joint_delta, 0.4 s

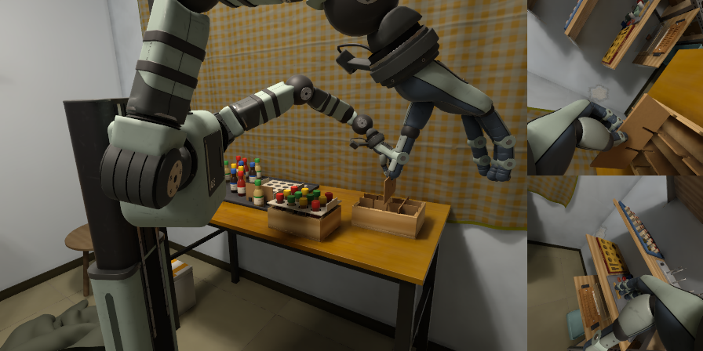R joints 166 -15 -45 110 -47 -25 0, 470 -306 379, 0 0 -100, 100 0 0, 81, tips 13 -10 103, 18 89 104, 3 90 105, -11 90 102. L joints 120 21 -29 60 -53 -20 -27, 627 384 175, 8 2 -100, -84 54 -6, 0, tips 13 -34 105, 20 -46 105, 6 -45 106, -8 -36 47. Torso joints 676. Base. Camera 310 -656 472, -11 96 -27, 99 10 -4

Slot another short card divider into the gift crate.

L493499501503502508496500t501491497i499504499m499505498r500500500 B500500500
